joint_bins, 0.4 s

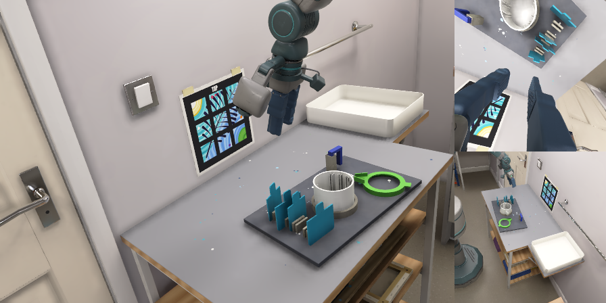R joints 10 27 105 2 31 -7, 622 -96 259, 29 -3 -96, 8 100 -1, 38. Torso joints 253. Camera 242 640 619, 52 -73 -44, -85 -51 -17

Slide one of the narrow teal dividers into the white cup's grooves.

120 135 123 123 121 140 107 128
